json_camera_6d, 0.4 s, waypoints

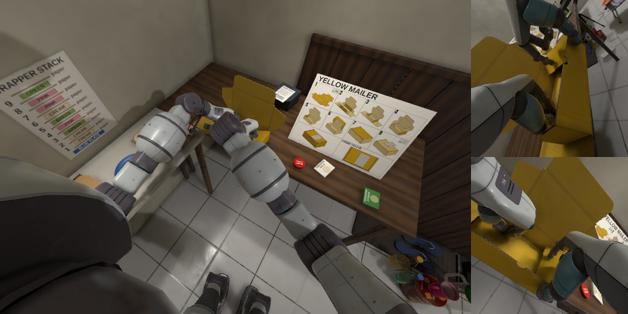R 62 -61 825, 19 54 82, 57 -74 36, 45, tips 25 14 154, 31 109 155, 8 50 80. L -32 -161 934, 17 14 97, -98 6 16, 0, tips 21 -50 151, 34 -64 154, 6 -70 153. Base. Camera 1521, 0 -55 -84
{"right": {"position": [0.062, -0.061, 0.825], "rotation": [-0.797, -0.403, 0.450, 0.574, -0.736, 0.359], "gripper": 0.045, "thumb": [0.025, 0.014, 0.154], "index": [0.031, 0.109, 0.155], "middle": [0.008, 0.050, 0.080]}, "left": {"position": [-0.032, -0.161, 0.934], "rotation": [0.034, 0.988, -0.153, -0.985, 0.059, 0.164], "gripper": 0.000, "thumb": [0.021, -0.050, 0.151], "index": [0.034, -0.064, 0.154], "middle": [0.006, -0.070, 0.153]}, "base": [0.000, 0.000, 0.000]}

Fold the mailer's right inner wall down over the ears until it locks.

{"right": {"position": [0.082, -0.044, 0.825], "rotation": [-0.774, -0.309, 0.553, 0.587, -0.677, 0.443], "gripper": 0.042, "thumb": [0.020, 0.017, 0.154], "index": [0.030, 0.109, 0.155], "middle": [0.008, 0.049, 0.080]}, "left": {"position": [-0.034, -0.150, 0.949], "rotation": [0.020, 0.987, -0.161, -0.988, 0.045, 0.151], "gripper": 0.000, "thumb": [0.025, -0.079, 0.138], "index": [0.028, -0.044, 0.144], "middle": [0.006, -0.061, 0.150]}, "base": [0.000, 0.000, 0.000]}
